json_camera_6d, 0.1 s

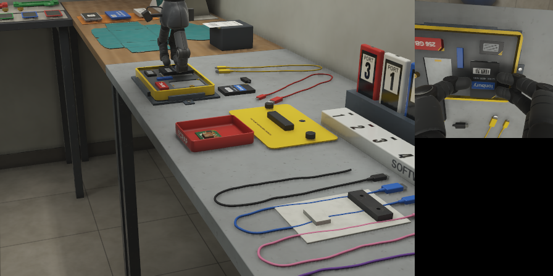R -83 -184 1499, 0 93 37, -32 -35 88, 46, tips 0 -35 160, 15 33 160, -15 33 160. Base. Camera 1278, -1 -93 -37
{"arm": {"position": [-0.083, -0.184, 1.499], "rotation": [-0.946, 0.119, -0.301, -0.323, -0.349, 0.880], "gripper": 0.046, "thumb": [0.000, -0.035, 0.160], "index": [0.015, 0.033, 0.160], "middle": [-0.015, 0.033, 0.160]}, "base": [0.000, 0.000, 0.000]}

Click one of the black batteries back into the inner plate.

{"arm": {"position": [-0.083, -0.182, 1.500], "rotation": [-0.943, 0.121, -0.309, -0.332, -0.348, 0.877], "gripper": 0.031, "thumb": [0.000, -0.016, 0.150], "index": [0.015, 0.017, 0.154], "middle": [-0.015, 0.017, 0.154]}, "base": [0.000, 0.000, 0.000]}
